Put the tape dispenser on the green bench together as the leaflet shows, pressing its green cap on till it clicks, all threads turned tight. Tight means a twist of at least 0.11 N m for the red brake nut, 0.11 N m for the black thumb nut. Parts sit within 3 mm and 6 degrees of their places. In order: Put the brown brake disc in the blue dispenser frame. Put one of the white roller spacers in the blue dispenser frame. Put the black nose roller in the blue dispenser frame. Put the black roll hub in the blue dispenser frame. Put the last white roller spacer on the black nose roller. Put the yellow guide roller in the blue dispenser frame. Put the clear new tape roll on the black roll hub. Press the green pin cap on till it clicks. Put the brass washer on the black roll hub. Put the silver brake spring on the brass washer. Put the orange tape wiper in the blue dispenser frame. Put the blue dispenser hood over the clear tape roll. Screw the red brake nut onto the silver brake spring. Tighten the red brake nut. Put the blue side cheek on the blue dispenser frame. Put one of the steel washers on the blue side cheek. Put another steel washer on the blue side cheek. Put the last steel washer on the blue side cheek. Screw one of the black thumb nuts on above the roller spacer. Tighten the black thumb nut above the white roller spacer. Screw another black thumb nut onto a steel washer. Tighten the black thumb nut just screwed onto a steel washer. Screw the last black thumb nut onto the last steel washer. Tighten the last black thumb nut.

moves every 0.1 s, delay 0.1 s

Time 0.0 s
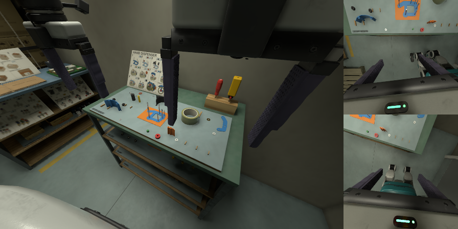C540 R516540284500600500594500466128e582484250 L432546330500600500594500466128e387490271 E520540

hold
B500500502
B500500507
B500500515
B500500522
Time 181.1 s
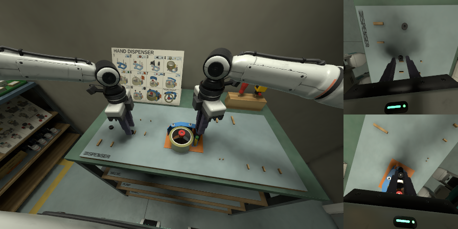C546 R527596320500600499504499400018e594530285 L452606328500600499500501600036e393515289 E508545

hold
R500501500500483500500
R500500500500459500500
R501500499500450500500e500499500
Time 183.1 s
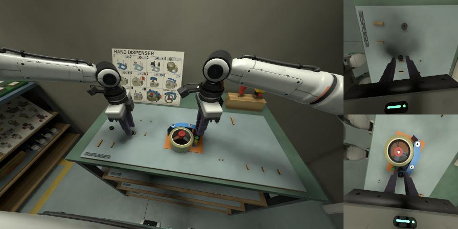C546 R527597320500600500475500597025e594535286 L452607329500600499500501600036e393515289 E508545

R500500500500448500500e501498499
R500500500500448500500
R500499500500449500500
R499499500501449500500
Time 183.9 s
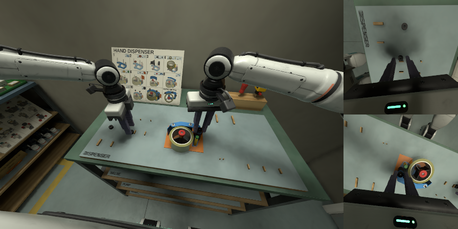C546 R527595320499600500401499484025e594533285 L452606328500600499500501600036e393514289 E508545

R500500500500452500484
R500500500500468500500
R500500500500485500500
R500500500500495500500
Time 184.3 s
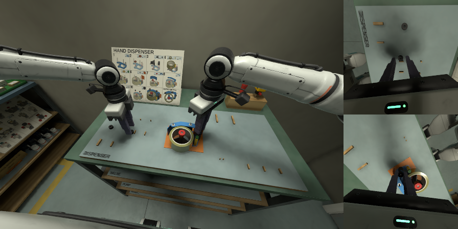C546 R527596320499600500428500431018e594535285 L452606328500600499500501600036e393514289 E508545

hold
hold
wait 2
R500500500500522500500e498495501
R500500500500544500500
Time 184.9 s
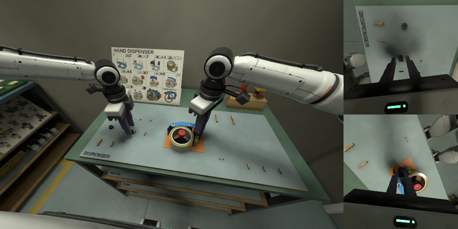C546 R527596320499600500419500441018e594535285 L452606328500600499500501600036e393514289 E508545

R500500500500552500500
R500500500500552500500
R500500500500552500500e498497501
R499500500500552500500
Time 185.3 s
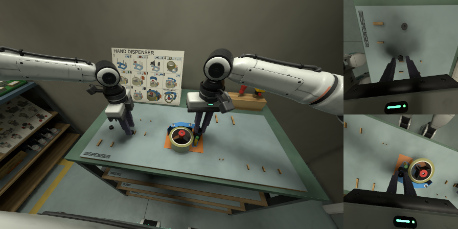C546 R527597320500600500401500516018e594535285 L452607328500600499500501600036e393515289 E508545

R499500500500552500500
R499500500500552500500
R499500500500552500500e500498500
R499500500500552501500
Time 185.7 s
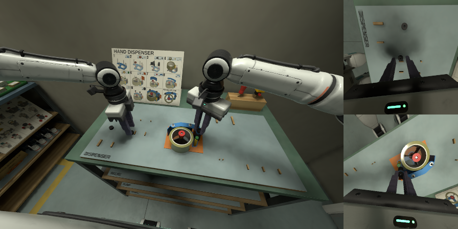C546 R527597320501600500443500582018e594535286 L452607328500600499500501600036e393515289 E508545

R499500500500552501500e501496499
R500500500500552500500
R500500500500553500500
R500500500501553500500
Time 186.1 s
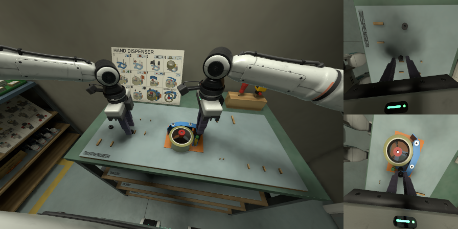C546 R528596320501600500519500598018e594532285 L452606328500600499500501600036e393514289 E508545

R499500500501552500500
R499500500500552500500e500497500
R500500500500552501500
R500500500500552500500
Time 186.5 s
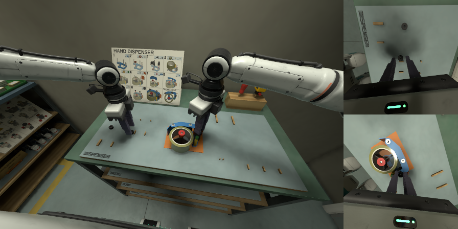C546 R527596320501600500578500563018e593533286 L452606328500600499500501600036e393515289 E508545

R500500500500552500500
R500500500500552500500e501496499
R500500500501552500500
R500500500500552500500
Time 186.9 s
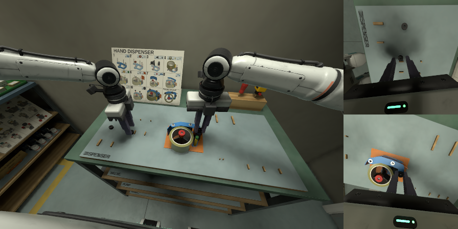C546 R527596320500600499599500488018e594532286 L452606328500600499500501600036e393514289 E508545

R500500500500552500500
R500500500500553500500
R500500500500552500500e500497500
R500500500500552500500
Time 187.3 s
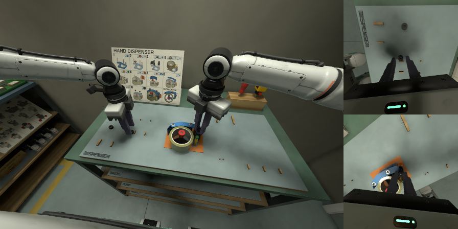C546 R527596320500600499560499420018e594532285 L452606328500600499500501600036e393514289 E508545

R500500500501552500500
R500500500500549500510e501495499
R500500500500533500507
hold
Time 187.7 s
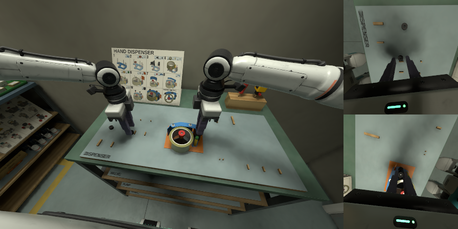C546 R527597320499600499491499400018e594531285 L452607328500600499500501600036e393515289 E508545

R500500500500484500500
R500500500500460500500
R500500500500450500500
R500500500500449500500
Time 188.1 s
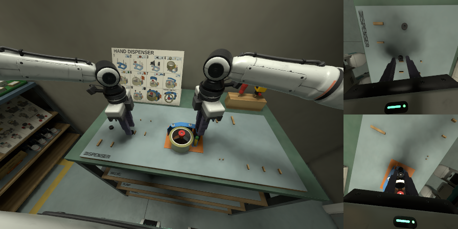C546 R527596320500600500534500406025e594531285 L452607328500600499500501600036e393515289 E508545

R500500500500450500500e500500500
R500500500500450499500
R500500500500449499500
R500500500500449500500
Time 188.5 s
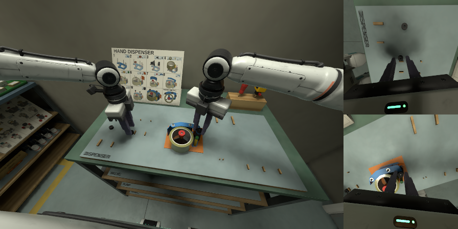C546 R527596320500600500585500448025e594532285 L452607328500600499500501600036e393515289 E508545

R500500500500449500500
R501500500500449500500e498499501
R500500500500450499500
R500499500500450499500
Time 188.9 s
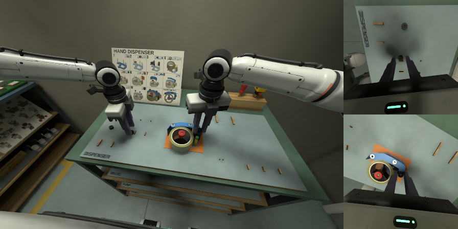C546 R527596320500600500595500532025e594533285 L452607328500600499500501600036e393515289 E508545

R500500500500449500500
R500500501500449500500e500500500
R500500500500449500500
R500500500500449500500
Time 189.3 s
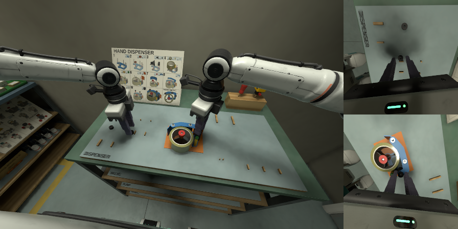C546 R527596320500600500553500585025e594533285 L452607328500600499500501600036e393515289 E508545

R500500500500450499500
R500500500500450499500e500500500
R500500500500449500500
R500500500500449500500
